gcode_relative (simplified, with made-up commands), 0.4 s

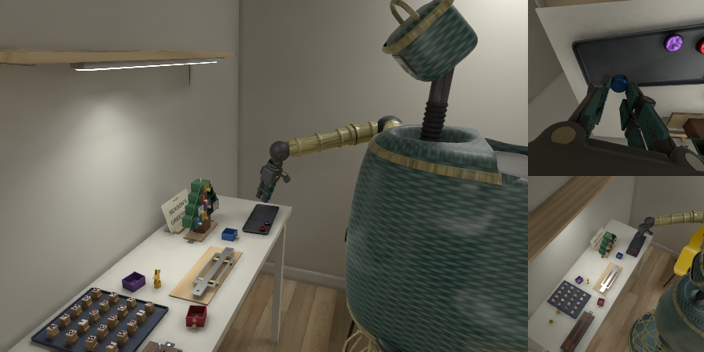R 642 -510 102, 31 -8 -95, 24 97 -1, 25. Base. Camera 107 846 722, 35 -87 -34, -92 -38 3

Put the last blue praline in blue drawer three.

G91 G1 X16.5 Y89.1 Z8.5 A-0.3 B0.2 C7.0 S23.1
